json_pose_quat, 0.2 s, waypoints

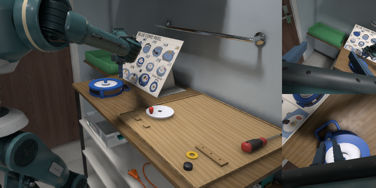R 566 -209 81, 2 0 -100, -92 -39 -2, 18. L 450 265 417, 87 -32 -38, -34 -94 -1, 110. Base. Camera -541 -697 459, 88 30 -38, 32 -95 0
{"right": {"position": [0.566, -0.209, 0.081], "rotation": [0.004, -0.833, 0.554, -0.009], "gripper": 0.018}, "left": {"position": [0.450, 0.265, 0.417], "rotation": [0.093, 0.816, -0.149, 0.551], "gripper": 0.110}, "base": [0.000, 0.000, 0.000]}

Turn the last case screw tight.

{"right": {"position": [0.562, -0.208, 0.084], "rotation": [0.003, -0.890, 0.456, -0.010]}}
